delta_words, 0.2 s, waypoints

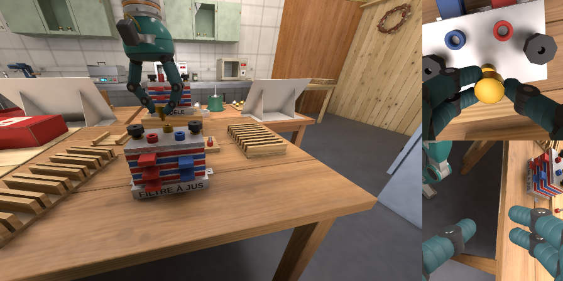R 285 -23 -29, -69 68 25, -28 -57 77, 30, tips 0 -24 145, 12 23 147, -12 23 146. L -112 71 308, 2 100 0, -100 2 4, 18, tips 0 17 145, 12 -17 146, -12 -18 146. Base. Head 28 27. Camera 258, 0 45 89, 100 0 0

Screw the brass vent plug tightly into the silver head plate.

R right 0 open 1t500500500i500500500m500500500 L right 1 down 3 away 3 tipaway 0 close 15t500482492i500514495m500516494 E499499
